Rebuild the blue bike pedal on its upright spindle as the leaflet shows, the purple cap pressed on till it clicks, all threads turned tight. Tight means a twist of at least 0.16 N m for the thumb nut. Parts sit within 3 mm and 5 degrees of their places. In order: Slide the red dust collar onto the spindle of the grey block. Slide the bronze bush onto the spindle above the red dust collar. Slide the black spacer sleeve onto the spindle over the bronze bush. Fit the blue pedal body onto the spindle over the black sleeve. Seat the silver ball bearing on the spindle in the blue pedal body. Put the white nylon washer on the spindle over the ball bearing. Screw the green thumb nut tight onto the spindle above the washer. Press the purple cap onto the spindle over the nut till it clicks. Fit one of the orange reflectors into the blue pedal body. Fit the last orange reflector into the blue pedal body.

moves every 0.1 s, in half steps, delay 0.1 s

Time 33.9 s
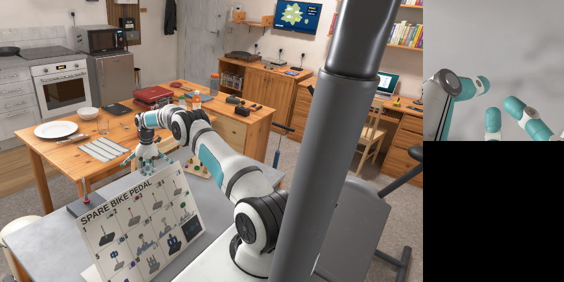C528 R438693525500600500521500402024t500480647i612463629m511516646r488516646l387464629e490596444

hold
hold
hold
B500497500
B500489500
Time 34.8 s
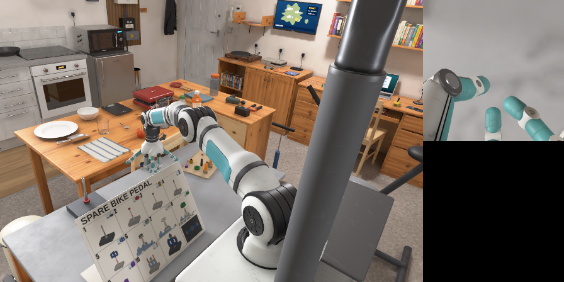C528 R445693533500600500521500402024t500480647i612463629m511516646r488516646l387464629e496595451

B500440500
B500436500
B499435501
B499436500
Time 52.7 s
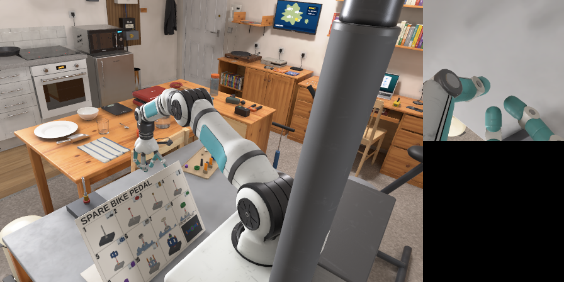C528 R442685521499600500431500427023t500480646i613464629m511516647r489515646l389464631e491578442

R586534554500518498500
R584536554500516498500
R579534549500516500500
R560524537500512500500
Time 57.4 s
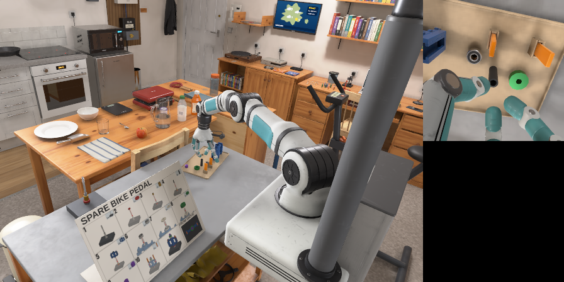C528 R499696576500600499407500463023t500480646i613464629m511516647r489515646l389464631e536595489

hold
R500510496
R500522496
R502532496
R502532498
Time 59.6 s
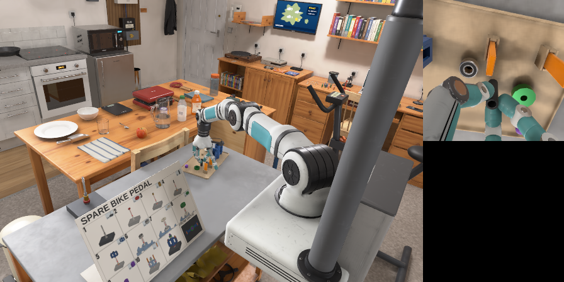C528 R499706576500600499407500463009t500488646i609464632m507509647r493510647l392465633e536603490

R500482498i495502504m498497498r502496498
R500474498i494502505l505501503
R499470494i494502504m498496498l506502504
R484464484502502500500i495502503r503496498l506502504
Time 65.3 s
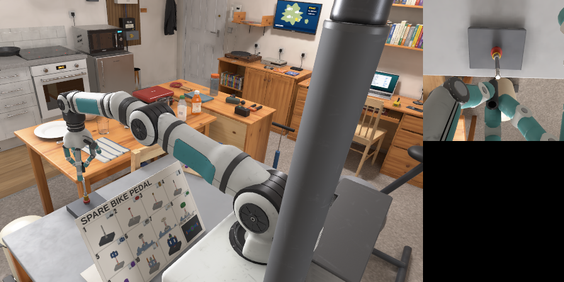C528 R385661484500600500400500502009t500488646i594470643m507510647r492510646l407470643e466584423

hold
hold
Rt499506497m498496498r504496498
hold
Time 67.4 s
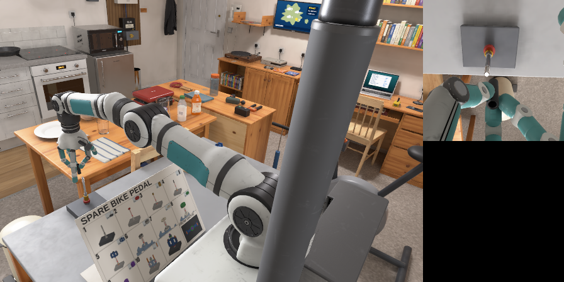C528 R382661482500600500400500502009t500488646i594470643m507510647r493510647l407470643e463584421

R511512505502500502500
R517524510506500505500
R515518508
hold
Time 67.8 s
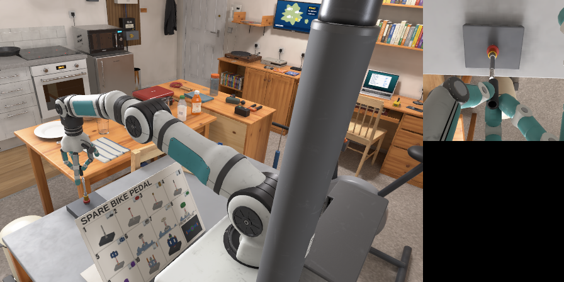C528 R384664483498600502400498502009t500488646i594470643m507510647r493510647l407470643e464581421

hold
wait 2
R504500500
R504504500
R504510500
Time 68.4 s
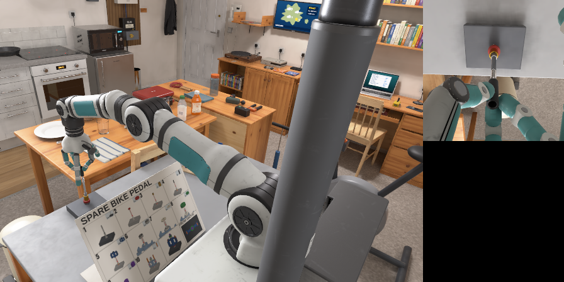C528 R384665483498600503400498502009t500488646i594470643m507510647r493510647l407470643e464580421

R502514500
R504528500
R504542498
R504552498
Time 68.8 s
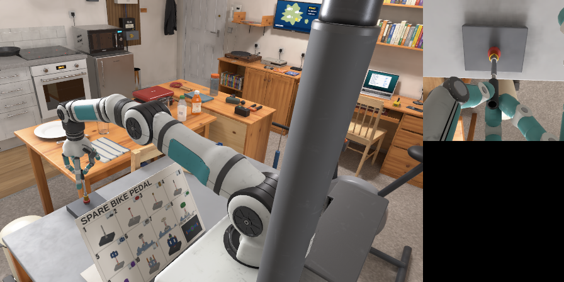C528 R384670483498600503400498502009t500488646i594470643m507510647r493510647l407470643e464583421

R502554500
R504552500
R504548498
R504534498
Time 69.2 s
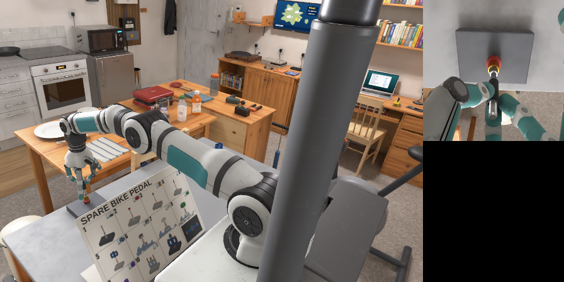C528 R384682483498600503400498502009t500488646i594470643m508510647r493510647l407470643e463590422

R504518500
R504506500
hold
hold
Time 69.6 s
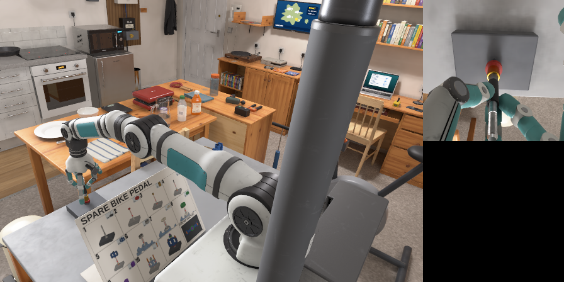C528 R384686483498600503400498502009t500488646i594470643m508509647r493510647l407470643e463593422

Rt499504498m498498498r503496497
Rt500501499m499499499r501499499
Rt500499500m500501500r499500500
Rr499500500
Rt500499500m501501500r499501500
Rt500499500
Rt500497500m502502500r498503500
Rt500495500i506498496m503504500r497504500l494498496
Rt500497500i511496493r498503500l487496492
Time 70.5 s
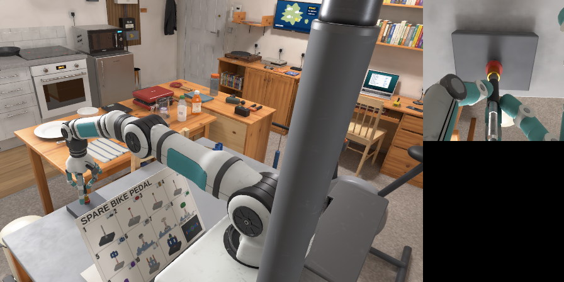C528 R384686483498600503400498502015t500484646i594470642m509512647r491513647l407470643e463593422

Rt500498500i511496493l485495490
Ri509497494l488496491
Ri508498494m500501500l493498494
Ri507498494l495499496
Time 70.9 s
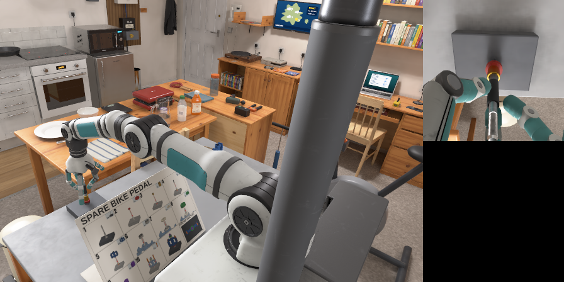C528 R384686483498600503400498502021t500482646i605466635m511515647r489515647l392465633e463593422

hold
Ri503499497
R502494498t500498500m501501500r499501500
R502480498t500495500m503504500r497504500
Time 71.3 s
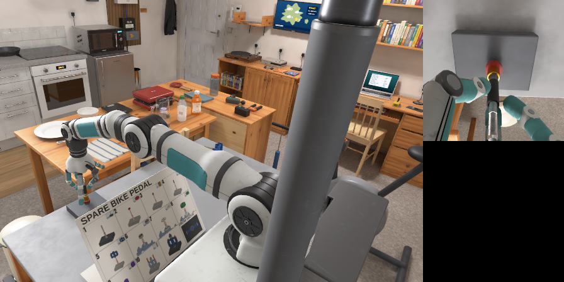C528 R384686483498600503400498502021t500481646i612464630m511515647r489515647l387464629e463593422

R504460500t500492500m505507500r495507500
R504436500t500492500m505507500r495508500
R508420501t500494500
R523430511500502500500r498503500
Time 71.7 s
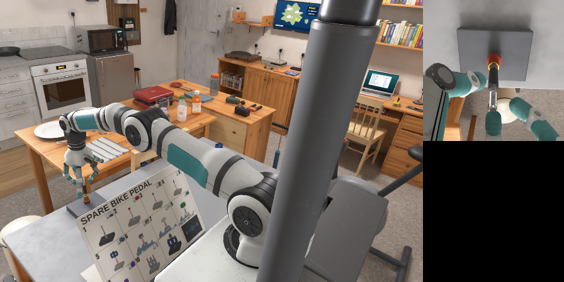C528 R384676483498600503400498502038t500473646i612464629m516522647r485522647l387464629e463588422

R541452525500506500500
R567476544498510500500
R586492556498510500500
R594504561498512500500l500499500
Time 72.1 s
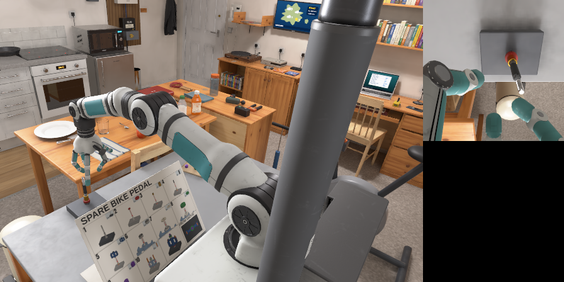C528 R394668490498600502400498507042t500471646i612464629m517523647r483523647l387464629e468577424

R592508561498512500500
R592512561500514500500
R592516561500514500500
R592518559498514498500
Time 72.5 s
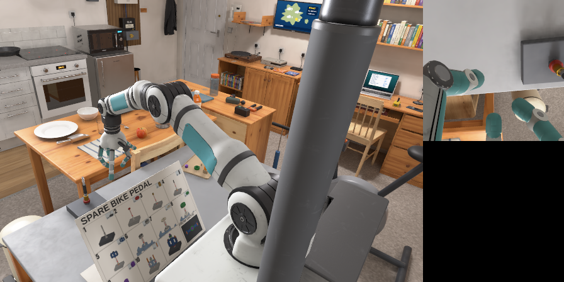C528 R413670504498600502401498516042t500471646i612464629m517523647r483523647l388463630e477571430

R592518561498514498500
R592520561500514500500
R592522559500514500500
R590524557500514500500
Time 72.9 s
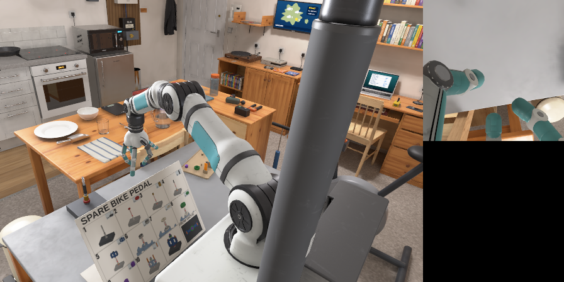C528 R433675517499600501404499526042t500471646i612464629m517523647r483523647l388463630e485572437

R590524559500512498500
R590524559500512498500
R588526558500512500500
R586524556500512500500
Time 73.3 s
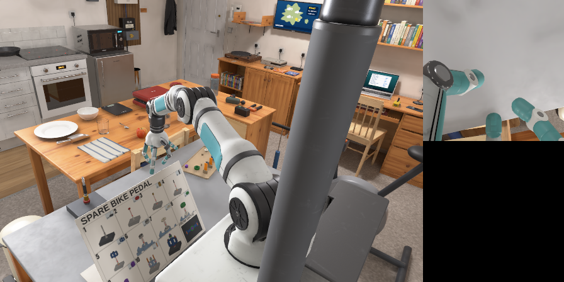C528 R449680528500600500406500534042t500471646i612464629m517523647r483523647l388463630e493578444

R581522551500510498500
R562518539500508498500
R539512525500506500500
R519504510
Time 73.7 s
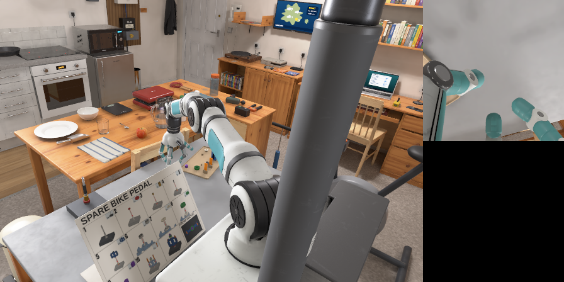C528 R466685540500600500409500541042t500471646i612464629m517523647r483523647l388463630e501588450

hold
hold
hold
R500496496
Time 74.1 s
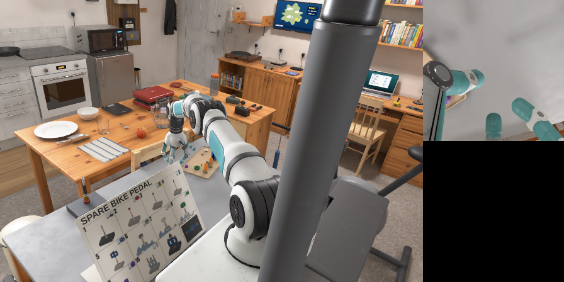C528 R468686541500600499409500543042t500471646i612464629m517523647r483523647l388463630e502590451

hold
B500494500
B499485500
B499474500
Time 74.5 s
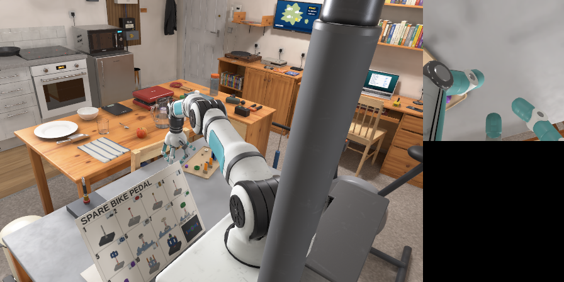C528 R469686542500600500409500542042t500471646i612464629m517523647r483523647l388463630e503590451

B498463500
B498454501
B498447501
B498442500
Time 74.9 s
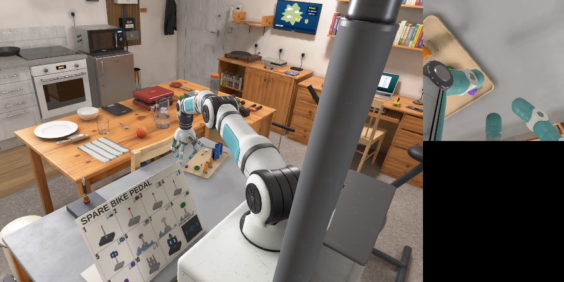C528 R480686555500600500409500542042t500471646i612464629m517523647r483523647l388463630e512590462

B498438500
B497437500
B497437501
B497439501
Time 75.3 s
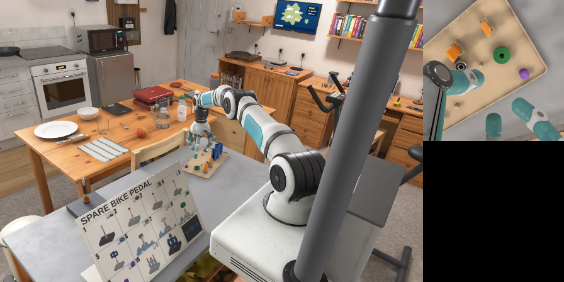C528 R495686572500600500409500542042t500471646i612464629m517523647r483523647l388463630e529590482

B498443500
B498449500
B498457500
B499466500
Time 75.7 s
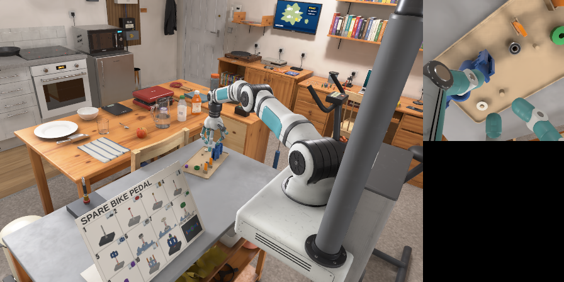C528 R513686593500600499409500542042t500471646i612464629m517523647r483523647l388463630e546590501

B499476500
B499487501
hold
hold
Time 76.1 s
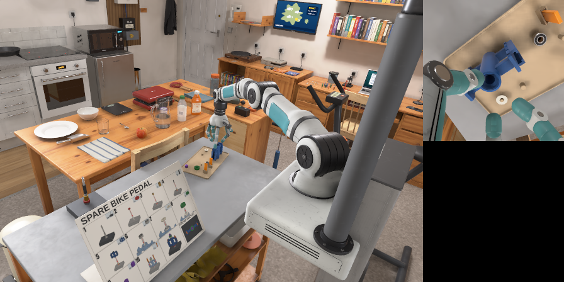C528 R519686600500600499409500542042t500471646i612464629m517523647r483523647l388463630e553589509

hold
hold
hold
hold
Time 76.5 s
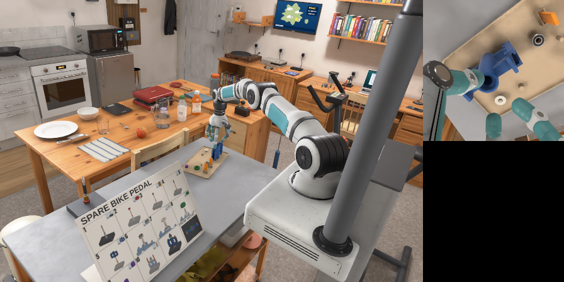C528 R518686599500600500409500542042t500471646i612464629m517523647r483523647l388463630e553590509

hold
hold
R504510498
R508524501
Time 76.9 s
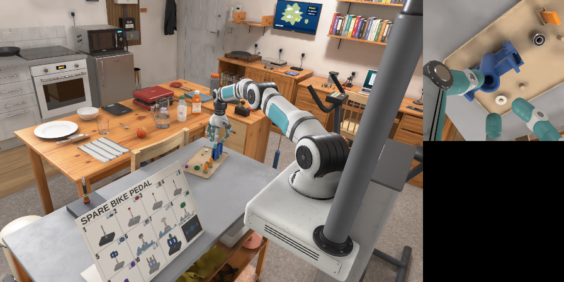C528 R519686599500600500409500542042t500471646i612464629m517523647r483523647l388463630e553590509

R510532501
R508532499
R504528498502500500500
R502524496
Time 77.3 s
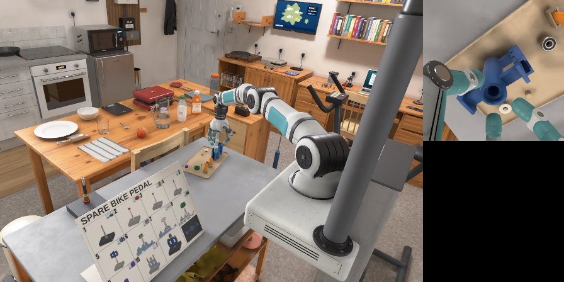C528 R520693600500600500409500542042t500471646i612464629m517523647r483523647l388463630e553595510

R500512496
hold
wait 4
R498498496
hold
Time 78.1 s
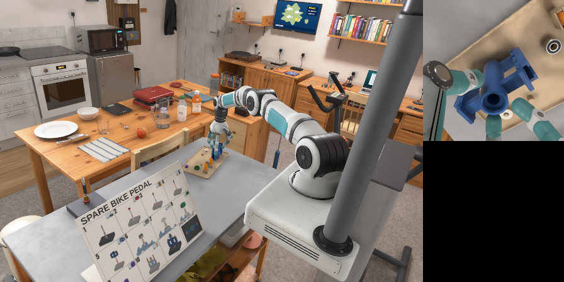C528 R520696600500600500409500542042t500471646i612464629m517523647r483523647l388463630e553597510

hold
R500496496
hold
Rt500501500m499499500r501498500
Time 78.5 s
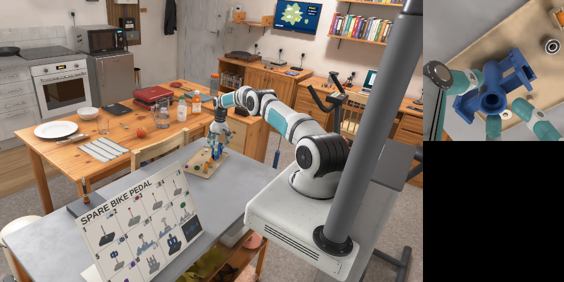C528 R520696600500600500409500542042t500471646i612464629m517523647r483523647l388463630e553596510

Rt500505500m497496500r503495500
hold
Rt500505500m497495500r503495500
Rt500505500m497495500r504495500
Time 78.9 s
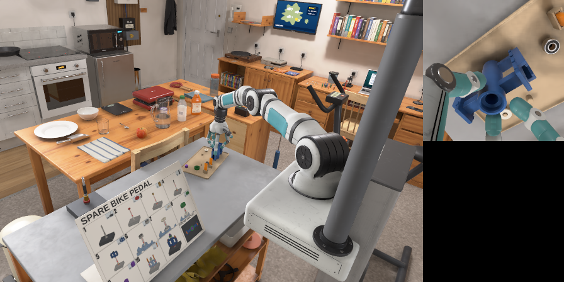C528 R520696600500600500409500542034t500475647i612464629m515520647r485520647l388463630e553596510

Rt500505500m497495500r504495500
Rt500499500m496495500r501499500
Rt500499500m497497500
Rt500506497i499500501m497497497r504495497
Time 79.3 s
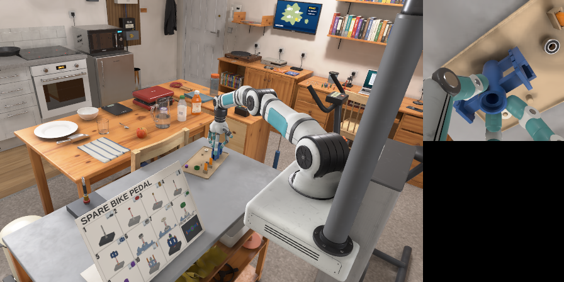C528 R520696600500600500409500542027t500478647i612464629m512516647r488517648l388463630e553596510

Rt500511496i497501503m496496496r506492496l503501503
Rt500510496i494502505m497497497r505493496l507503506
R502490496t500509496i494502505m497495497r505492496l508503507
R500482496i494502505m496495497l506502505
